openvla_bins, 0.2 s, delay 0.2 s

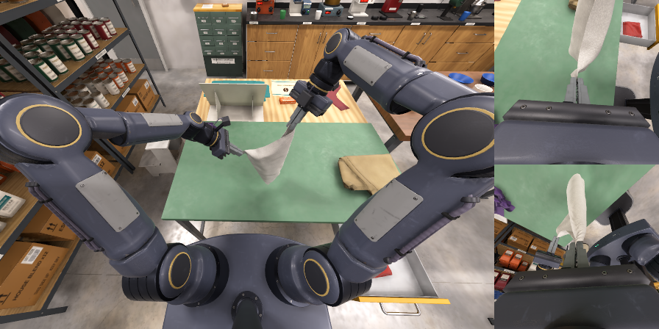R 146 -130 542, -38 64 66, 64 70 -32, 2. L -34 -49 669, 67 33 67, 12 84 -53, 2. Base. Head 0 55. Camera 1590, 0 -57 -82

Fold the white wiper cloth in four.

130 131 131 123 131 143 0 123 125 121 126 120 137 0 128 128 128 128 128
